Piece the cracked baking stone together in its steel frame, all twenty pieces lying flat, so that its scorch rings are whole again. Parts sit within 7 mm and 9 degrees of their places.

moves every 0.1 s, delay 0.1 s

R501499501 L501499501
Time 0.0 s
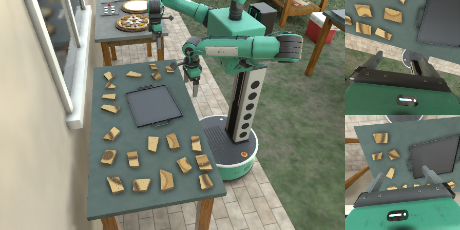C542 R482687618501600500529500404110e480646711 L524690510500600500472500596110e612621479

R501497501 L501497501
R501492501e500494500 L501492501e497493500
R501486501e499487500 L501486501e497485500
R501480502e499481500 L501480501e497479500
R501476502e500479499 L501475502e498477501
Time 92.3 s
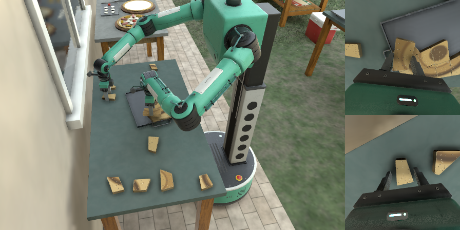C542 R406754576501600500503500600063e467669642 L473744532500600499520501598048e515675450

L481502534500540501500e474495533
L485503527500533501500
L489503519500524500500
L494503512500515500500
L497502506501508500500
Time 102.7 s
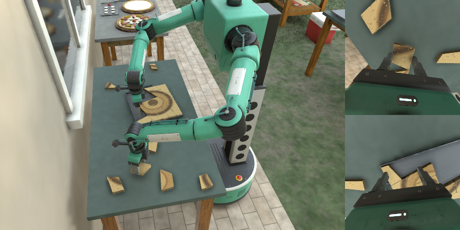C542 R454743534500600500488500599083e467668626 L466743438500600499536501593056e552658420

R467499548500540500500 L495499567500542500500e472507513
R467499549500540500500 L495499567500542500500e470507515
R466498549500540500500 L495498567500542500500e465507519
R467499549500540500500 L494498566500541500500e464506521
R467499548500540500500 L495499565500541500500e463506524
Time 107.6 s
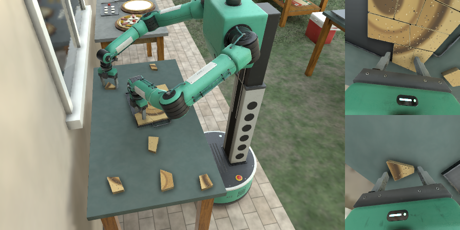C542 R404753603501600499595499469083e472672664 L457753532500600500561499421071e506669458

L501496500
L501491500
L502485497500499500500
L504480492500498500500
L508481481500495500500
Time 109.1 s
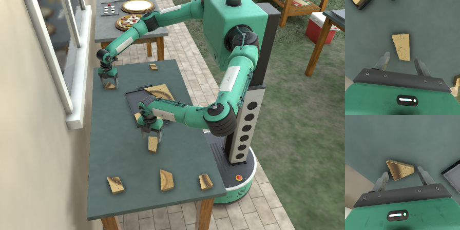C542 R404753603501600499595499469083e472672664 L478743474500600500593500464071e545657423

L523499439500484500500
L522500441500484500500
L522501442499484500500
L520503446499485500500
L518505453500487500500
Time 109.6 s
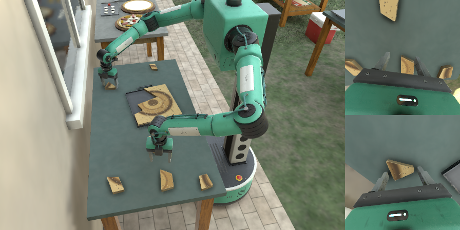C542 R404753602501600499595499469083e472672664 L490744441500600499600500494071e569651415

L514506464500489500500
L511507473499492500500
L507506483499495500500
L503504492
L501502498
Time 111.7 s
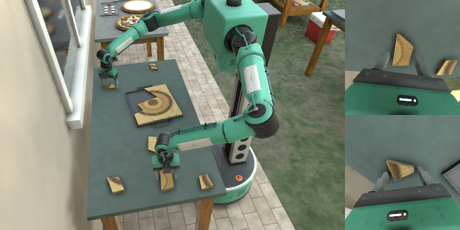C542 R404753602501600499595499469083e472672664 L496750425501600500600499510071e577650414

L501507501e492502501
L501506501e492501501
L500503501
L501502502
hold
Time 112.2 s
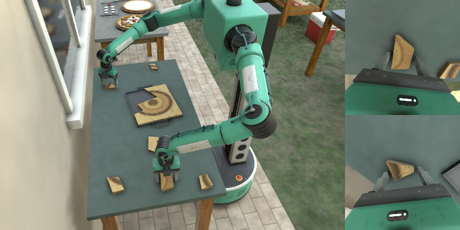C542 R404753602501600499595499469083e472672663 L496754425501600500600499510071e575651414

hold
hold
L500498501500500501460
L500498501500500501460
L501499501500500500460
L501499501500500500460
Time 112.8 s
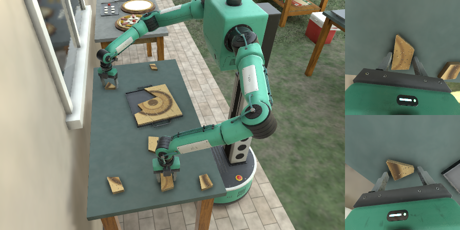C542 R404753602501600499595499469083e472672663 L496754426500600500600500510054e575651414

L501499501500500500490
L501499501500500500490
L501496501500500500490
L501489501
L500481504500499500500
L500476509500497500500
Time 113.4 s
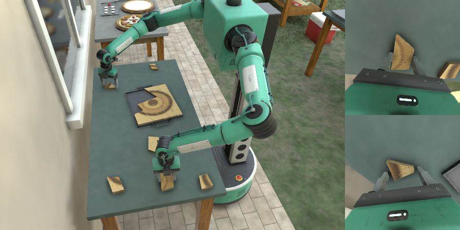C542 R404753602501600499595499469083e472672663 L496753425500600500600500510053e576650414

L497477522500491500500
L492482540500484500500
L488489556500478500500
L487495565500475499500e467510505
L486498569500474499500e459512508
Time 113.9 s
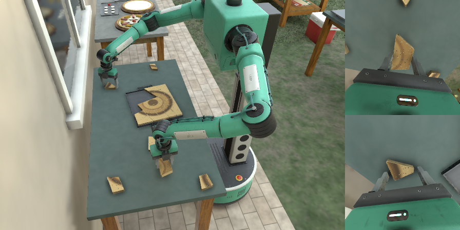C542 R404753602501600499595499469083e472672663 L492743441500600500595500532053e573650414

L486499569500473500500e457515511
L487499569500472501500e456517514
L487498570500472500500e452518518
L487498569501473500500e451519522
L486499570501473500500e450521527
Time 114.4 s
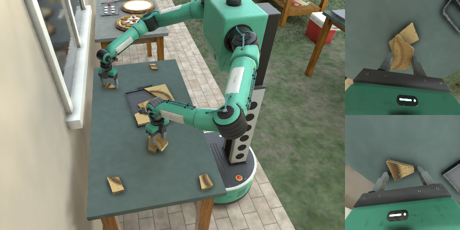C542 R404753602501600499595499469083e472672664 L485743478500600499568501573053e551658421

L486499568500473500500e451522531
L486498569500472500500e451522536
L487499568500472500500e453522541
L487498569500472501500e456522545
L487498568500473501500e459522549
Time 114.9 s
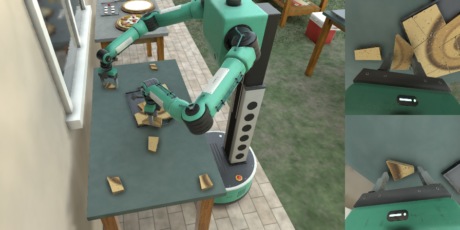C542 R404753603501600499595499469083e472672664 L477743515501600499523501597053e525669439

L487499568501473500500e462521553
L486499568501473500500e465519556
L487500566500474501500e470517557
L488501560500475501500e477516555
L490502553501478501500e483514550
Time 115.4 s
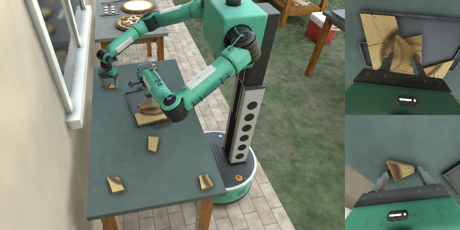C542 R404754603501600499595499468083e472672664 L469744552501600499474501596053e505680468

L492503541501483501500e488510540
L494503530500488501500
L496502518500492500500
L499502508501496500500
L500501502
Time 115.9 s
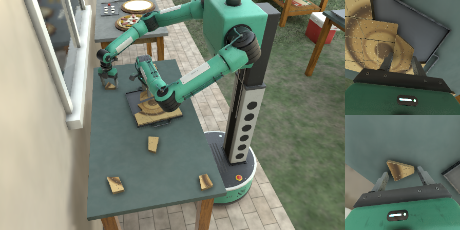C542 R404754603501600499595499469083e472672664 L464746573500600499447501585053e499685487

hold
hold
hold
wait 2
L502499498
L502499497
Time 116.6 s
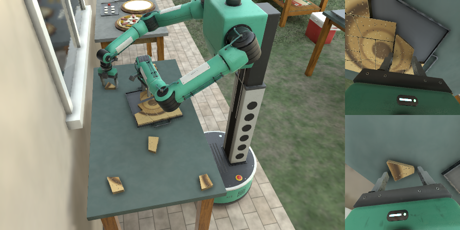C542 R404754603501600499595499469083e472672664 L464746574500600500446500584053e499686488

hold
hold
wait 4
L501502499
L500506499
L500508499
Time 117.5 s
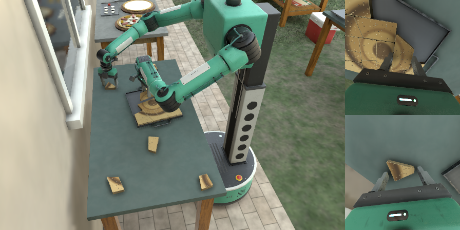C542 R404754603501600499595499469083e472672664 L464747573500600500446500584053e500686487

L501506499
L501505499
L501504499
L501504499
L502504499
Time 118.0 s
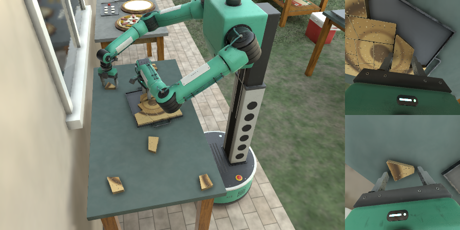C542 R404754603501600499595499469083e472672664 L464751573500600500446500584053e501688488

L503502499
L505500499
hold
hold
hold
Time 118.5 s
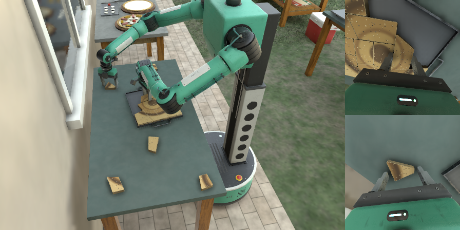C542 R404754603501600499595499469083e472672664 L465752573500600500446500584053e501689488

R501499499500500500460 L501499500500500500530
R501499499500500500460
R502499500500500500460
R502498500500500500490
R501495500500500500490 L501497499
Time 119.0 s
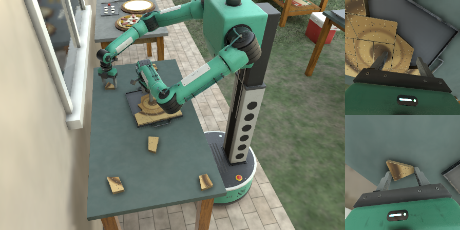C542 R404754603501600499595499469066e472672664 L465752573500600500446500584083e501689488

R501489499500500500490 L501492499
R502482499500499501500 L503485496
R505476498500497501500 L505480492
R509476497500491500500 L511481480e502490479
R515482495500483499500 L519486463500501500500e510491462
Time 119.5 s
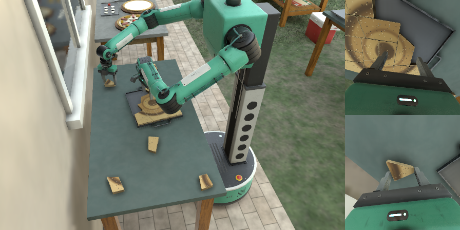C542 R405746603500600499596500472066e471669666 L466746571500600500446500584083e501687486

R521490493501477499500 L527492448500503500500e520494449
R524495493501474500500 L531497440500503500500e529495443
R525497493500472500500 L533499437500503500500e535493442
R525499493499471500500 L533500437500503500500e539489443
R525500493500471500500 L532500437499503499500
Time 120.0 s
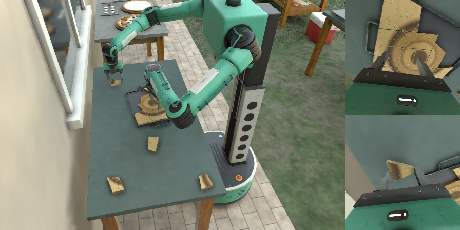C542 R416742599501600499598499518066e473666672 L481743542499600500450500587083e513683459

R525499493500471500500 L532500437499502499500
R525498493500472499500 L532500438500502500500
R524499494500472499500 L532500438500503500500e555477455
R524499494500472500500 L532500438500503499500e556473460
R525499494500472500500 L532499437500503499500e560471465
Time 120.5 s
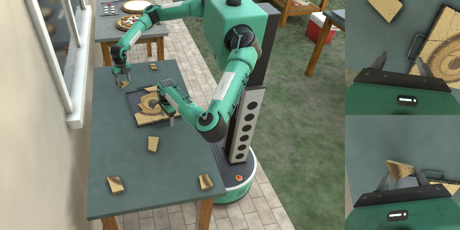C542 R429743596501600499575499566066e474666676 L497743507500600500455500589083e540673430

R525499493500472500500 L532499439499503500500e562471471
R524499494500471500500 L532499439499502500500e562468477
R524499494500472500500 L532500438500502500500e562465483
R525499494500472500500 L532500438500503500500
R525500494499472500500 L532500439
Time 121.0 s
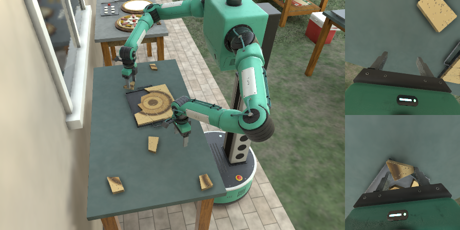C542 R442742592501600500531500595066e474664677 L514743473500600500459500591083e574656415

R524500495499472500500 L531499439500502500500
R523500495500472500500 L531500440499503500500
R523500494500472500500e497496496 L531501441499503499500
R522501494500474500500e497496496 L528504445500503499500
R519503496500478500500e498499497 L524505451500502500500
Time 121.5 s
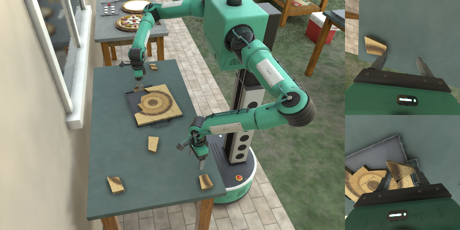C542 R454743588500600500478500598066e474663677 L531744440500600500464500593083e602638415

R515504497500483500500 L520506462
R511504498500487500500 L515507474499501500500
R507503500500492500500 L509506484
R505502500499496500500 L505504492
L502502498
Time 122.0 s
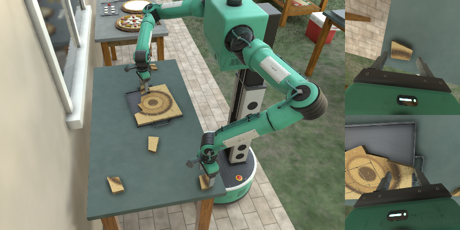C542 R460745587500600500454500589066e474663676 L539748424500600500466500594083e610633417

L501500500
R500499502500500500500
hold
R501499501
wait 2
R501499502 L500498503
